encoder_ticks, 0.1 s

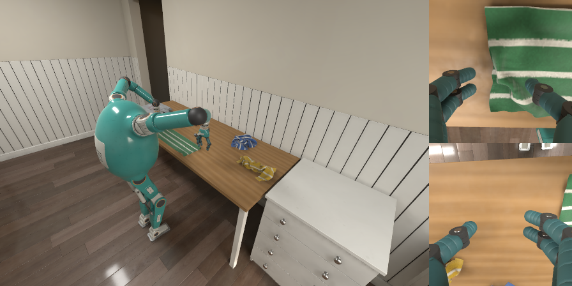R joints 113 91 -116 124 100 -66 -43, 353 -334 965, 0 0 -100, 0 100 0, 60, tips 0 -39 146, 12 38 147, -12 37 147. L joints 98 82 -122 109 -84 48 -51, 391 372 849, 1 -3 -100, 1 -100 3, 62, tips 0 40 145, 12 -39 146, -12 -39 147. Torso joints 488. Base. Camera -386 -1138 1666, 62 59 -52, 71 -71 5
3330,3089,726,3454,3184,1298,1554,60,0,-39,146,12,38,147,-12,37,147,3166,2978,660,3284,1098,2591,1472,62,0,40,145,12,-39,146,-12,-39,147,488,0,0,2048

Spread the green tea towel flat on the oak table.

3330,3089,726,3454,3184,1297,1554,60,0,-40,146,12,38,147,-12,38,147,3169,2975,662,3293,1092,2593,1486,63,0,41,146,12,-39,147,-12,-40,147,488,0,0,2048
